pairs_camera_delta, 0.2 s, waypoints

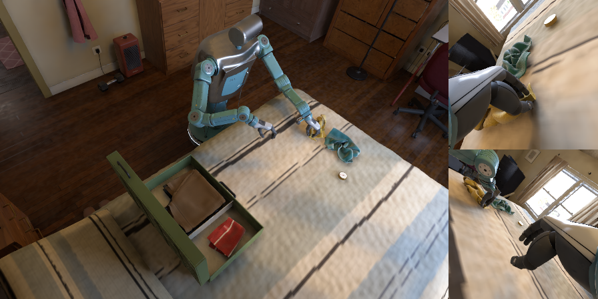R 257 -80 1673, 26 65 71, 94 1 -35, 40, tips 15 19 124, 21 74 125, 4 74 125. L 577 -99 1884, -2 62 78, -94 -28 20, 16, tips 15 -32 124, 21 -62 126, 4 -64 125. Base. Camera 1409, 7 -61 -79

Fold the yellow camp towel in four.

R: position x=+0 y=+0 z=+0 grip=-1 thumb thumb_x=+0 thumb_y=+0 thumb_z=+0 index index_x=+0 index_y=+0 index_z=+0 | L: position x=+0 y=+0 z=+1 rotation rx=+0.0 ry=-0.1 rz=+0.1 grip=-16 thumb thumb_x=+0 thumb_y=-4 thumb_z=+0 index index_x=+0 index_y=+7 index_z=+0 middle middle_x=+0 middle_y=+5 middle_z=+0 | base forward=+0 left=+0 turn_left=+0.0
